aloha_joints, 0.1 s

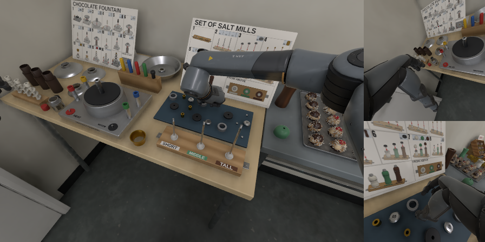R joints 88 40 -92 77 -121 83 -35, 659 -108 909, 37 14 -92, 25 -97 -4, 29, tips 17 15 124, 26 77 125, 6 44 75, -13 40 67. L joints 84 130 -78 117 -91 62 -141, 444 453 1107, 1 1 -100, -88 -47 -1, 96, tips 17 13 122, 29 -106 123, 6 -107 125, -18 -107 121. Torso joints 640. Base. Head 0 49. Camera 129 1 1392, 66 0 -75, 0 -100 0
[1.460, 2.274, -1.362, 2.048, -1.587, 1.085, -2.457, 1.00, 0.017, 0.013, 0.122, 0.029, -0.106, 0.123, 0.006, -0.107, 0.125, -0.018, -0.107, 0.121, 1.544, 0.695, -1.610, 1.350, -2.109, 1.450, -0.603, 0.30, 0.017, 0.015, 0.124, 0.026, 0.077, 0.125, 0.006, 0.044, 0.075, -0.013, 0.040, 0.067, 0.640, 0.000, 0.000, 0.000, 0.000, 0.851]

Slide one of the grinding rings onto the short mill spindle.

[1.459, 2.273, -1.362, 2.047, -1.586, 1.085, -2.457, 1.00, 0.017, 0.013, 0.122, 0.029, -0.106, 0.123, 0.006, -0.107, 0.125, -0.018, -0.107, 0.121, 1.542, 0.693, -1.613, 1.352, -2.116, 1.447, -0.594, 0.30, 0.017, 0.014, 0.124, 0.026, 0.077, 0.125, 0.006, 0.043, 0.075, -0.013, 0.040, 0.066, 0.640, 0.000, 0.000, 0.000, -0.001, 0.851]
